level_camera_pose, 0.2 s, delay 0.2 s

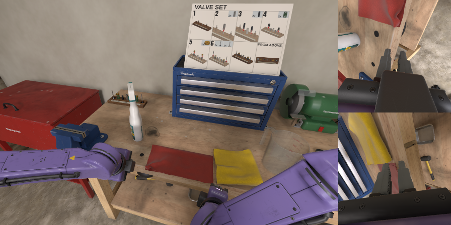R 157 518 276, 33 63 71, -27 78 -56, 18. L -148 502 368, 11 83 54, -16 55 -82, 18. Base. Head 10 35. Camera 1436, 0 57 82, 100 0 0
R539629319533563571473578444018 L463626342511583554484555418018 B500500500 E500500

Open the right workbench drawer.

R539630319533563570473578443018 L463625342510584553484554418018
